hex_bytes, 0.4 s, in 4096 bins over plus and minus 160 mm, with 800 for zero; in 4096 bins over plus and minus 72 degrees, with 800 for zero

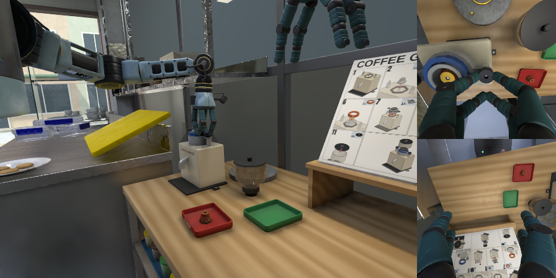R 175 -65 399, 0 100 0, -36 0 93, 112, tips 19 -66 131, 19 66 131, -19 66 131, -19 -66 131. L -26 121 797, -7 100 -4, 43 0 -90, 18, tips 20 17 130, 19 -17 131, -19 -5 127, -19 5 127. Base. Camera 324, -1 18 98, 100 6 0

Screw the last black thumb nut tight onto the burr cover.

800800800800800800000800800800800800800800800800800800800800800800800800800C698119548847F361E8EA8006C389F8009458B0800800800
